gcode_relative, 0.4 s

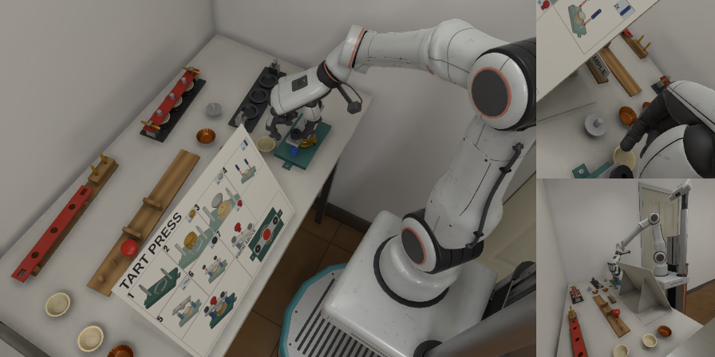R 473 -135 113, -1 -1 -100, 82 57 -1, 31, tips 18 28 177, 21 99 178, 9 62 105, -14 57 94, -31 55 84. Base. Camera 151 467 973, 29 -45 -84, -83 -56 2

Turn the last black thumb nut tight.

G91 G1 X-32.6 Y-19.0 Z1.1 A0.0 B0.0 C0.0 S23.9
M100 (thumb) 0.1 0.2 0.2
